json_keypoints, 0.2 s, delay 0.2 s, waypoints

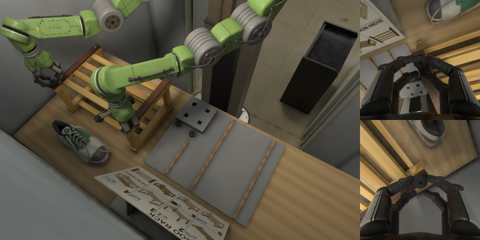R 592 -461 212, 0 0 -100, 83 -55 0, 25, tips 19 -19 146, 18 22 147, -18 16 146, -18 -16 146. L 580 -65 212, 0 0 -100, -34 -94 0, 22, tips 19 19 147, 18 -18 146, -18 -9 143, -18 8 143. Base. Camera 822 371 1024, -38 -31 -87, -56 82 -4
{"right": {"points": [591.6, -461.5, 332.0, 573.0, -448.5, 212.1, 610.3, -473.3, 212.0], "thumb": [18.6, -19.2, 146.4], "index": [18.4, 21.6, 147.1], "middle": [-18.4, 15.5, 145.9], "ring": [-18.4, -15.6, 146.0]}, "left": {"points": [580.2, -64.8, 332.4, 573.3, -84.1, 212.3, 587.5, -45.0, 212.4], "thumb": [19.1, 19.3, 146.7], "index": [18.4, -18.3, 146.3], "middle": [-18.4, -9.5, 142.9], "ring": [-18.4, 7.6, 142.7]}, "base": [0.0, 0.0, 0.000]}

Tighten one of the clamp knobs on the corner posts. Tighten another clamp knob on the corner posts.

{"right": {"points": [588.1, -460.6, 331.4, 577.5, -449.8, 211.5, 598.8, -470.0, 211.4], "thumb": [18.6, -13.2, 144.4], "index": [18.4, 9.6, 143.1], "middle": [-18.4, 8.5, 142.9], "ring": [-18.4, -8.6, 142.9]}, "left": {"points": [579.5, -62.5, 332.4, 572.7, -73.8, 212.4, 586.4, -50.6, 212.4], "thumb": [18.1, 16.2, 145.7], "index": [19.4, -12.3, 144.3], "middle": [-18.4, -14.5, 144.9], "ring": [-18.4, 12.6, 144.7]}, "base": [-0.1, 0.2, 0.001]}
